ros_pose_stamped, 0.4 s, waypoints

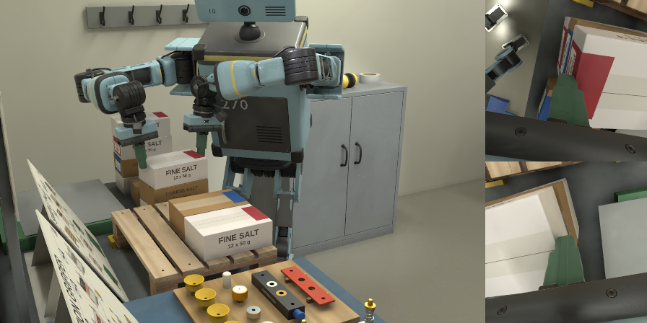R 483 -224 951, -7 9 -99, 70 -70 -11, 0. L 342 -94 951, 9 -7 -99, 71 -70 11, 0. Base. Camera 1860 461 1453, -92 -25 -31, -26 96 -1
right_pose: {position: {x: 0.4833, y: -0.2242, z: 0.9509}, orientation: {x: -0.923, y: -0.381, z: 0.014, w: 0.056}}
right_gripper: {position: 0.0000}
left_pose: {position: {x: 0.3419, y: -0.0943, z: 0.9506}, orientation: {x: 0.921, y: 0.387, z: 0.025, w: 0.051}}
left_gripper: {position: 0.0000}
base: {forward: 0.0000, left: 0.0000, turn_left: 0.000}

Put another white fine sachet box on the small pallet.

right_pose: {position: {x: 0.4795, y: -0.2169, z: 0.9708}, orientation: {x: -0.920, y: -0.385, z: 0.020, w: 0.069}}
left_pose: {position: {x: 0.3485, y: -0.0992, z: 0.9716}, orientation: {x: 0.920, y: 0.387, z: 0.028, w: 0.062}}
left_gripper: {position: 0.0002}
base: {forward: 0.0001, left: 0.0001, turn_left: 0.000}
